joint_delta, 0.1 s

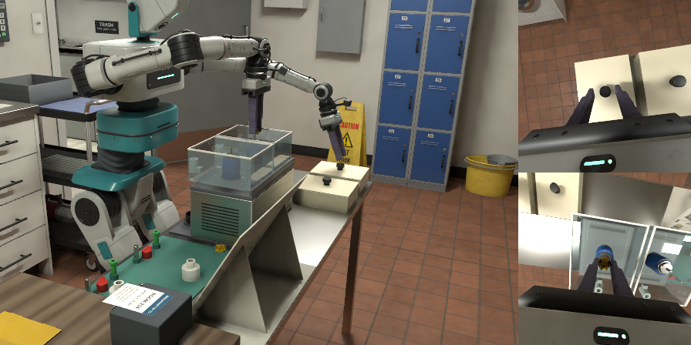R joints 108 -1 -97 76 109 -88 77, 435 71 288, 0 0 -100, -1 -100 0, 29. L joints 89 51 -110 55 102 -52 1, 635 481 118, 34 -1 -94, -2 -100 0, 50. Torso joints 361. Base. Camera 1041 -1440 687, -34 88 -32, 93 37 3

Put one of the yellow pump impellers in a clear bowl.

R496500498502497503501486 B500500500
